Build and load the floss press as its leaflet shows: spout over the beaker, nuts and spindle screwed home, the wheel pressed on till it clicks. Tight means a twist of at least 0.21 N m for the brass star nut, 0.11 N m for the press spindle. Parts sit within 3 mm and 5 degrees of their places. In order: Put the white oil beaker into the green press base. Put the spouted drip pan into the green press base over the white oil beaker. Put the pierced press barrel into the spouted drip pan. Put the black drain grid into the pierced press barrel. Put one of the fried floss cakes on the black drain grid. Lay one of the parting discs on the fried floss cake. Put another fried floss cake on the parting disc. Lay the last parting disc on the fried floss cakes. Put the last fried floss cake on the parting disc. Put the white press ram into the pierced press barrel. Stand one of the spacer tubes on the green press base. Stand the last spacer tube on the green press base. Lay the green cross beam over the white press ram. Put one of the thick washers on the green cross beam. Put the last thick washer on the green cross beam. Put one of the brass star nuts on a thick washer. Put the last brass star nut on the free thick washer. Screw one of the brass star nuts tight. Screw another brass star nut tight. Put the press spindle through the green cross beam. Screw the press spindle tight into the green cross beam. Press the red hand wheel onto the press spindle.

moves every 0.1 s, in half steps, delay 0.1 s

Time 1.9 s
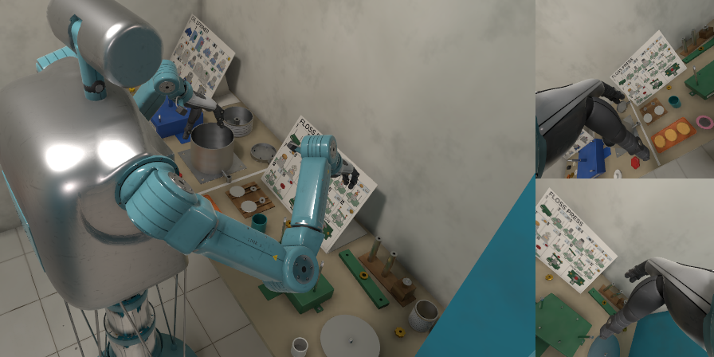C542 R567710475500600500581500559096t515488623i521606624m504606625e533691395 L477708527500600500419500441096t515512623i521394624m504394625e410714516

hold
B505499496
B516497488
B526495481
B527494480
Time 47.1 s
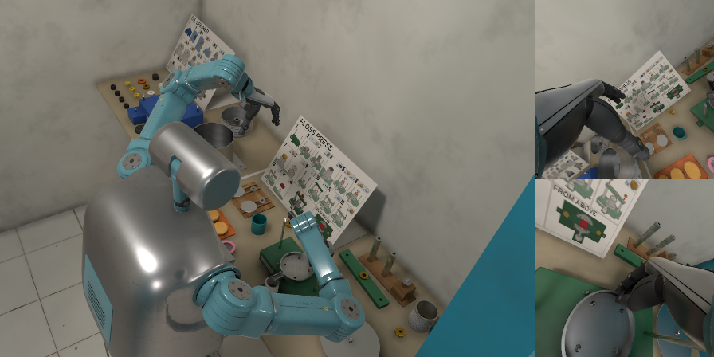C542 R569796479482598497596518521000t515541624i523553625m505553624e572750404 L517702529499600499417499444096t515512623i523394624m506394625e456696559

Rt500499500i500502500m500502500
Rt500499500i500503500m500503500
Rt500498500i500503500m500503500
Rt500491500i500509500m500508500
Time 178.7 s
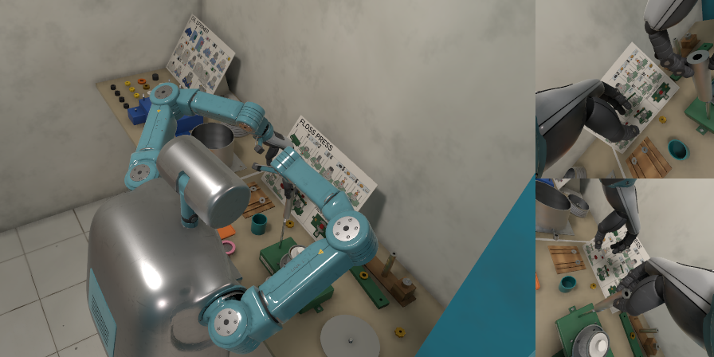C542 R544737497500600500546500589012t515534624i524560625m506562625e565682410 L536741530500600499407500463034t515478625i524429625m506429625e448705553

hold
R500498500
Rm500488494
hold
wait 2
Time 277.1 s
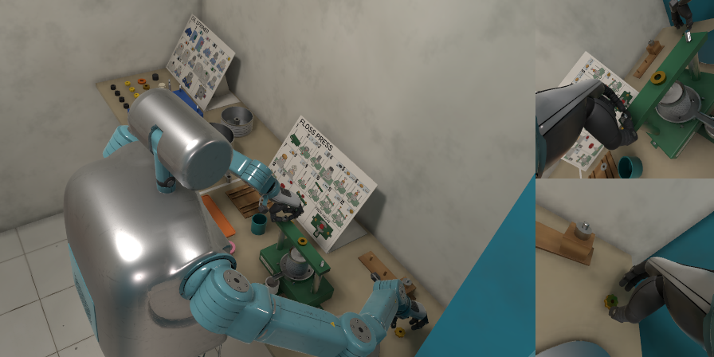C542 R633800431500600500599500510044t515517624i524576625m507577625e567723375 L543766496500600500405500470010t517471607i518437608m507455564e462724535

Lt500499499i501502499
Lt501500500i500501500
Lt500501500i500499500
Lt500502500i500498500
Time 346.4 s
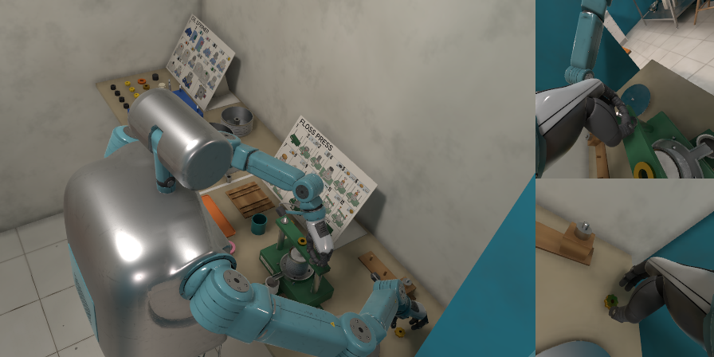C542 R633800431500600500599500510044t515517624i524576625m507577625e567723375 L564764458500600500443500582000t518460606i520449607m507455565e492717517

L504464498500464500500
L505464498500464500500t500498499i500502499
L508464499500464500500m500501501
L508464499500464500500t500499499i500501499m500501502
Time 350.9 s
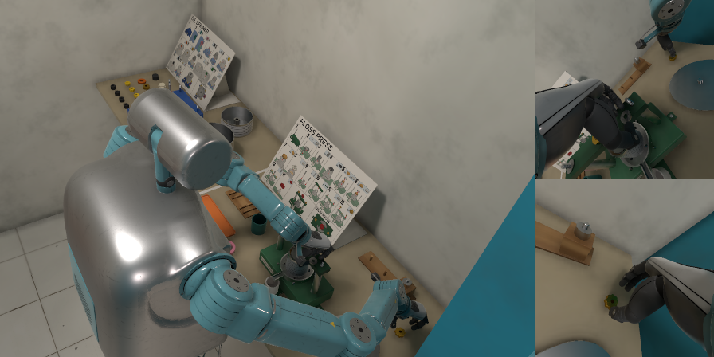C542 R633800431500600500599500510044t515517624i524576625m507577625e567723375 L562769459499600499410499456018t517476607i517430608m507456574e494724506

hold
hold
L500502500
hold
hold
L500504500
hold
Li500500501
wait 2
Lt500495500i500505501
hold
Li500505500
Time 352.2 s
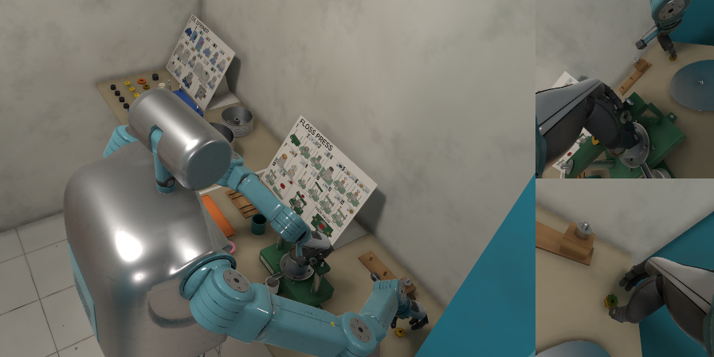C542 R633800431500600500599500510044t515517624i524576625m507577625e567723375 L563769459500600500410500456015t517474607i517433608m507456574e494724506

Lt500498500i500505500
Li500505500
Lt500498500i500505501
L497504499t500501499i500501500
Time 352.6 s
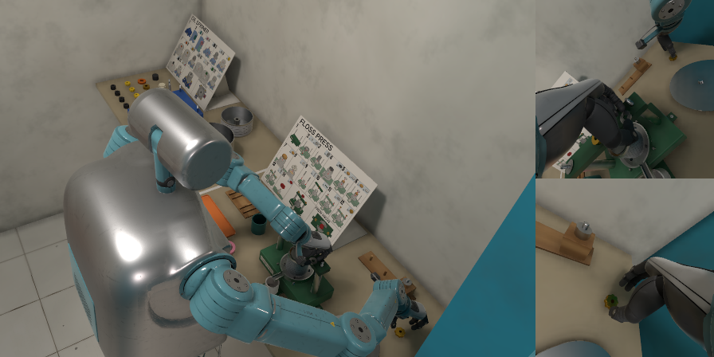C542 R633800431500600500599500510044t515517624i524576625m507577625e567723375 L563769459500600500410500456010t517472607i518437608m507456574e494724506

Lt500498498i500502498m500500497
hold
Lt501496499i501503499m500500497
Lt500497499m500500497
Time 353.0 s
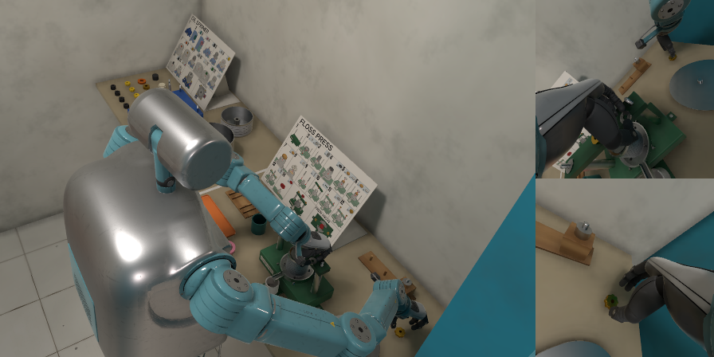C542 R633800431500600500599500510044t515517624i524576625m507577625e567723375 L562769459500600499410499456009t517471606i518437607m507456571e494724506

L500502500500498500500i501504499m500500497
Lm500500497
hold
L500496500m500500497
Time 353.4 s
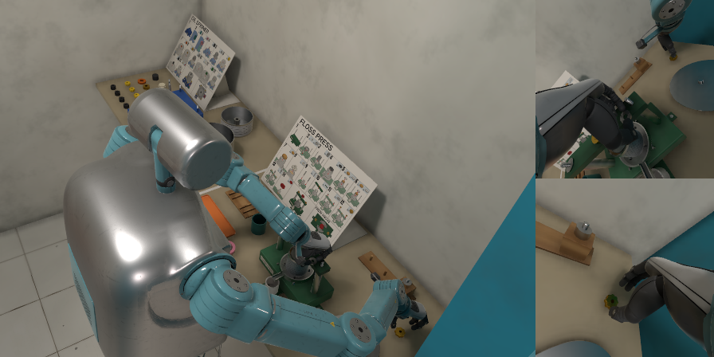C542 R633800431500600500599500510044t515517624i524576625m507577625e567723375 L562769459500600499411500455009t518470606i518437608m507456568e494724506

L500488500
L504474498500510500500
L507456497500524500500
L513450494500534500500
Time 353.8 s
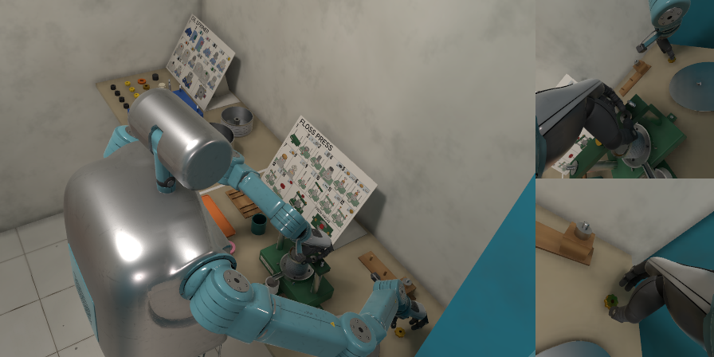C542 R633800431500600500599500510044t515517624i524576625m507577625e567723375 L563765459500600500409500459009t518470606i518437608m507456565e494723506

L524456489500536500500
L528470485500538500500
L523482487500538500500
L513490494500530500500
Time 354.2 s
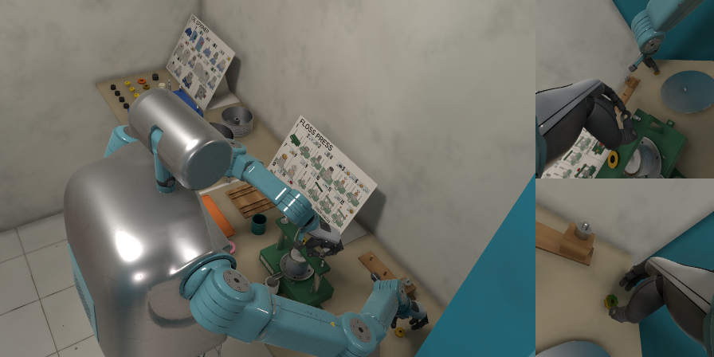C542 R633800431500600500599500510044t515517624i524576625m507577625e567723375 L567757456499600500401499486009t518470606i518437608m507456565e496718509

hold
hold
hold
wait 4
L499508498
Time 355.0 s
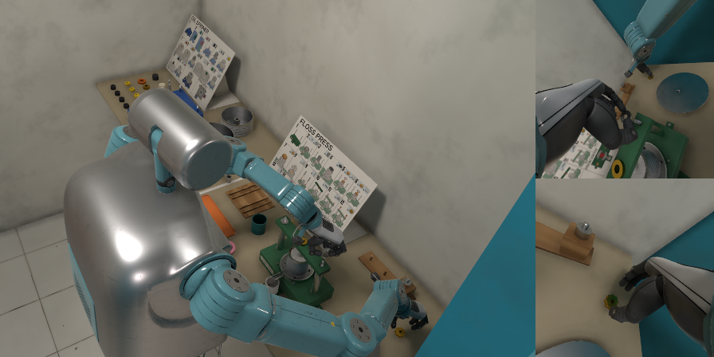C542 R633800431500600500599500510044t515517624i524576625m507577625e567723375 L568756456499600500400499495009t518470606i518437608m507456565e496716510

L499514498
L499518498e498502501
L500518500
L500518500
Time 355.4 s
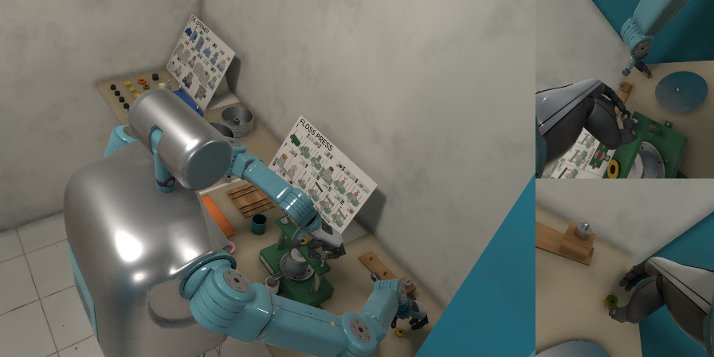C542 R633800431500600500599500510044t515517624i524576625m507577625e567723375 L568759456499600500400499495009t518470606i518437608m507456565e496717510

L500520500
L500516500
L500510500t500499500i501506498m500499499
hold
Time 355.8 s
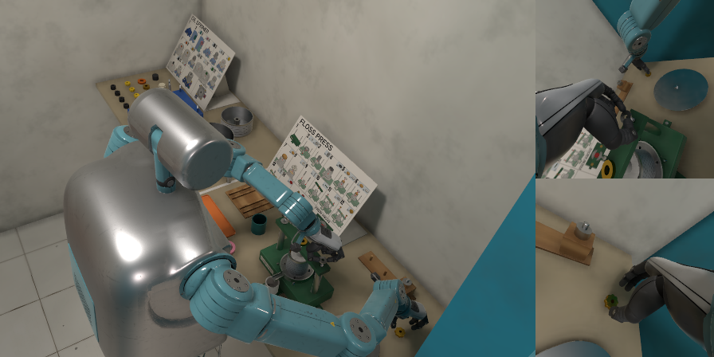C542 R633800431500600500599500510044t515517624i524576625m507577625e567723375 L568763456499600500400499495009t518470606i518437608m507456565e495719510

hold
hold
hold
hold
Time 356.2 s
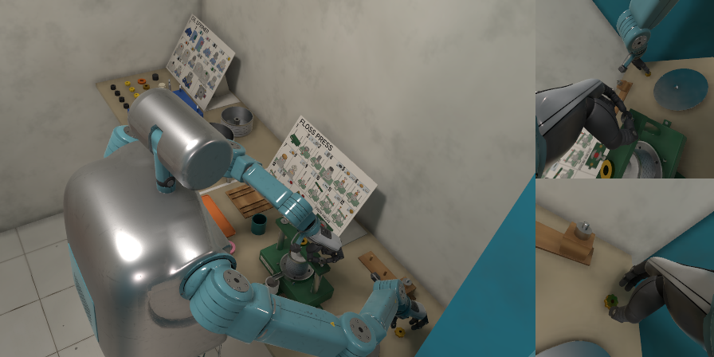C542 R633800431500600500599500510044t515517624i524576625m507577625e567723375 L568763456499600500400499495009t518471608i519438608m507455564e495719510

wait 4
L503500501499500503500
L503500501499500507500
L502500499499500512500
L504500500499500513500
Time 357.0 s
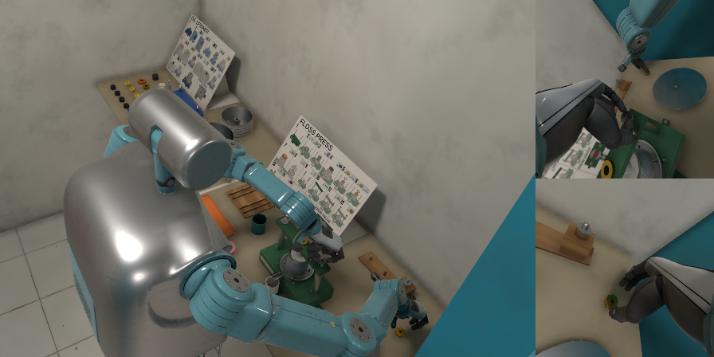C542 R633800431500600500599500510044t515517624i524576625m507577625e567723375 L568763456497600499400497495009t518471608i519438608m507455564e496718509

L504500500501500513500
L503500501500502511500
L500500500499500507500
L501500502500500504500t499497498i500503498
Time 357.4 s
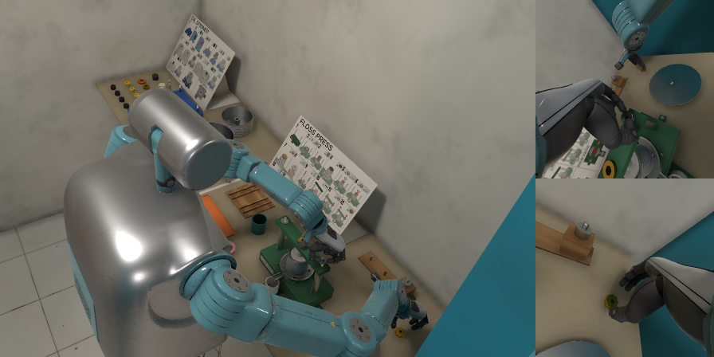C542 R633800431500600500599500510044t515517624i524576625m507577625e567723375 L569763456487599500401487496009t518471608i519438608m507455564e498716507

hold
hold
hold
hold
hold
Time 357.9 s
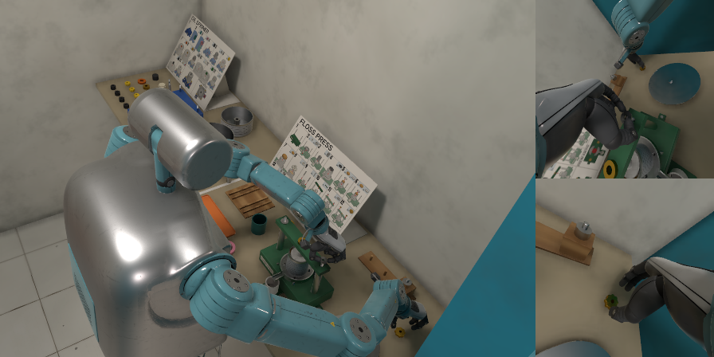C542 R633800431500600500599500510044t515517624i524576625m507577625e567723375 L569763456486599500401486496009t518471607i518438608m507455564e498716506

hold
hold
L499500498
hold
hold
L497500499
L497502499
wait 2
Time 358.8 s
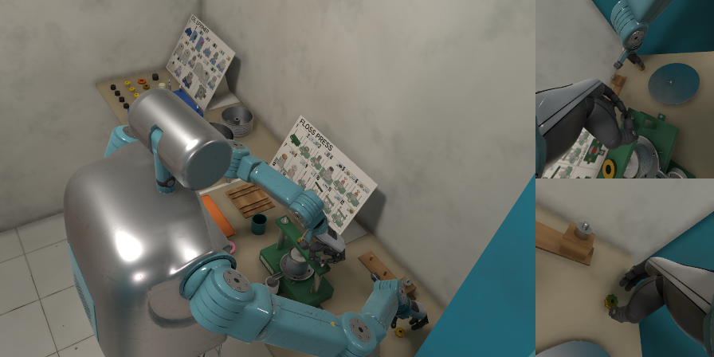C542 R633800431500600500599500510044t515517624i524576625m507577625e567723375 L568763456486599500401486496009t518471607i518438608m507455564e498716506

L501502502
hold
L500502500
hold
hold
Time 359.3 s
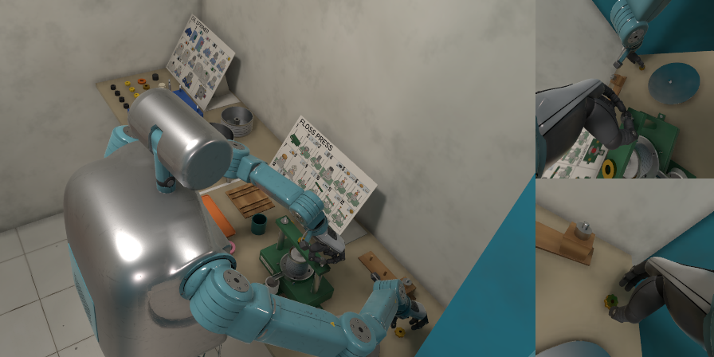C542 R633800431500600500599500510044t515517624i524576625m507577625e567723375 L568763456486599500401486496009t518471607i518438608m507455564e498716506

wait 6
L500502500
hold
L500502500
hold
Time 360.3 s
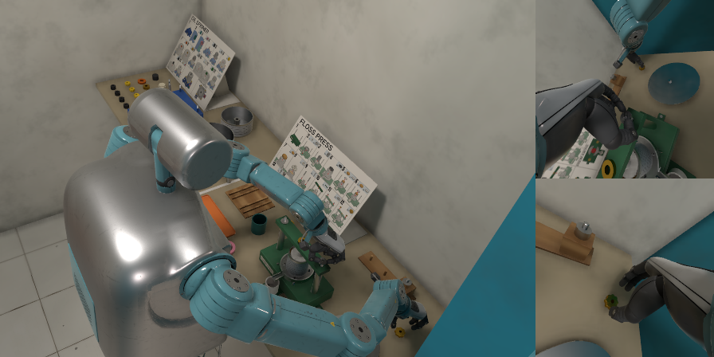C542 R633800431500600500599500510044t515517624i524576625m507577625e567723375 L568764456486599500401486496009t518471607i518438608m507455564e498717506

hold
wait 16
L501500502
hold
hold
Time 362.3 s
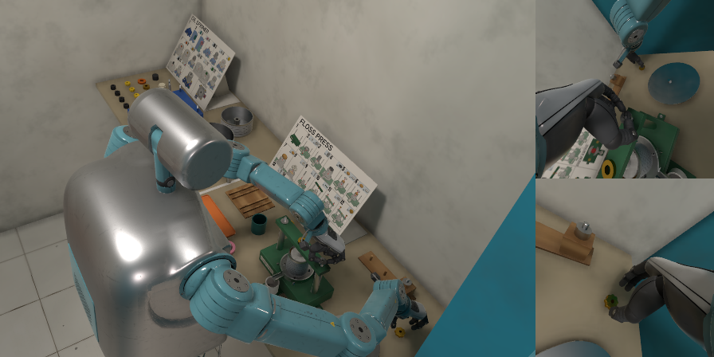C542 R633800431500600500599500510044t515517624i524576625m507577625e567723375 L568764456486599500401486496009t518470607i518438607m507455564e498717506

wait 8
L500502500
hold
L500502500
L500502500
hold
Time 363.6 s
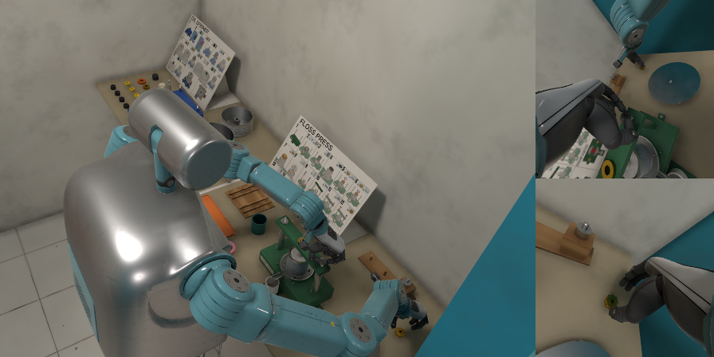C542 R633800431500600500599500510044t515517624i524576625m507577625e567723375 L569764456486599500401486496009t518470607i518438607m507455564e498717506

hold
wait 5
L500502500
L500504500
L500506500
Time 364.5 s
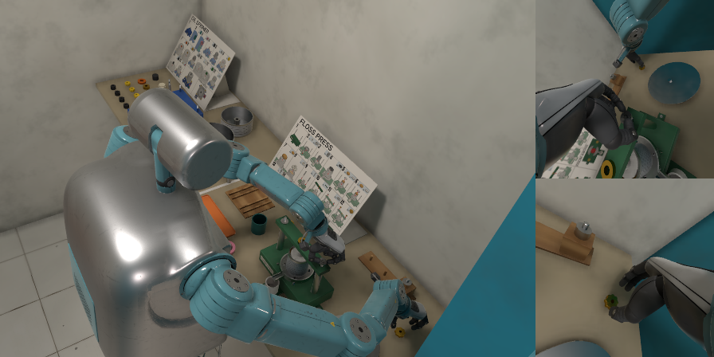C542 R633800431500600500599500510044t515517624i524576625m507577625e567723375 L568764456486599500401486496009t518470607i518438607m507455564e498717506

L500506500
L500506500
L500506500
L500506500
